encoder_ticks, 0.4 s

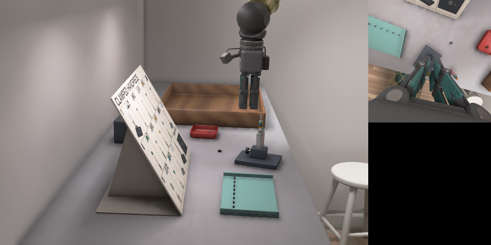R joints 146 46 22 120 -66 -57 59, 624 -327 179, 0 0 -100, -26 -97 0, 12. Torso joints 646. Camera 1080 919 497, -21 -94 -28, -98 21 2
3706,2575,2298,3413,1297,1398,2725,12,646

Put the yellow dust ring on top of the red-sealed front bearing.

3704,2573,2295,3429,1289,1408,2723,9,646
